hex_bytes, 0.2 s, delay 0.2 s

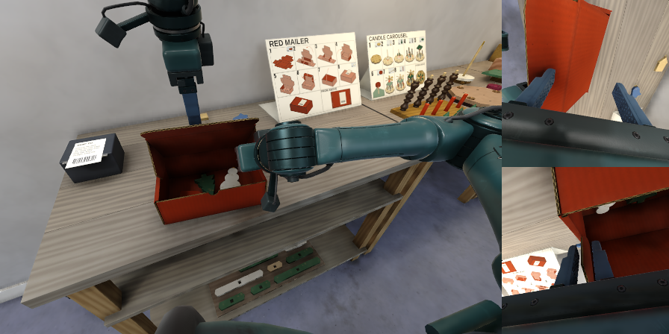R 11 298 391, -20 63 75, -97 0 -26, 21. L -109 165 382, -6 97 24, -25 -24 94, 86. Base. Camera 408, 0 64 77, 100 0 0

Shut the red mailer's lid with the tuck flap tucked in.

82C8037A27F58AB80DACC80080080080080080038F800800800
